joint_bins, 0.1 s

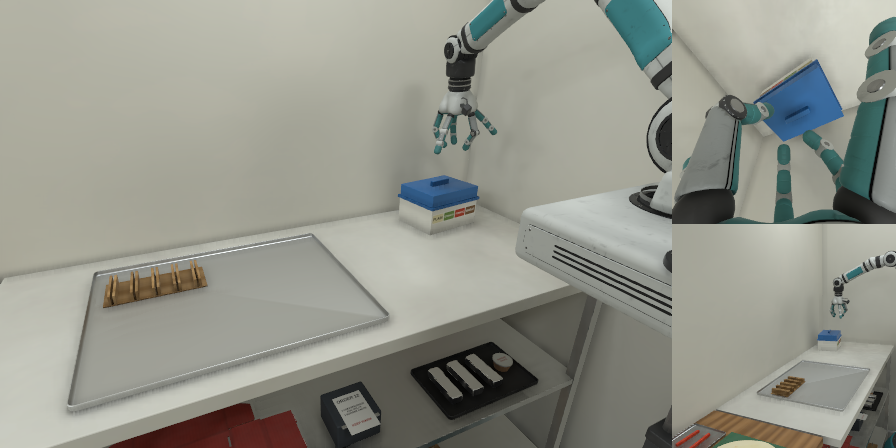R joints 8 39 78 -7 60 -13, 700 -115 1133, 5 -12 -99, 99 15 3, 50, tips 0 -33 146, 113 -37 129, 20 27 146, -20 27 147, -113 -37 129. Torso joints 809. Base. Camera -224 679 1375, 84 -38 -39, -41 -91 0

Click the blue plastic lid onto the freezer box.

done
